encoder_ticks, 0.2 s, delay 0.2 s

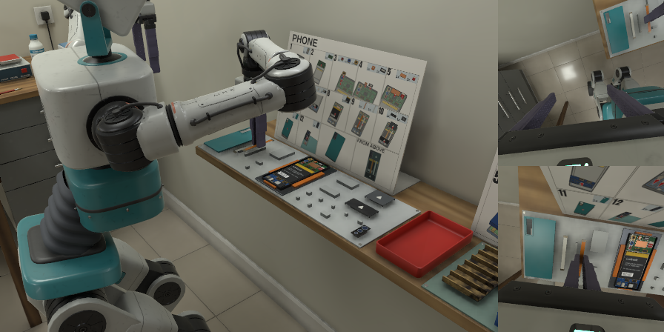R joints 101 14 -91 93 -79 91 -111, 428 -8 40, 0 0 -100, 17 -99 0, 9. L joints 150 69 -97 127 -41 114 -113, 235 281 218, 0 0 -100, 0 -100 0, 128. Torso joints 211. Base. Camera -88 -1009 569, 38 79 -47, 89 -45 -4
3201,2211,1008,3109,1147,3081,786,9,3749,2833,941,3489,1577,3342,763,128,211,0,0,2048

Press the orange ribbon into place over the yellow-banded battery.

3198,2367,1012,3187,1140,3100,710,8,3749,2833,941,3490,1577,3342,763,128,211,0,0,2048
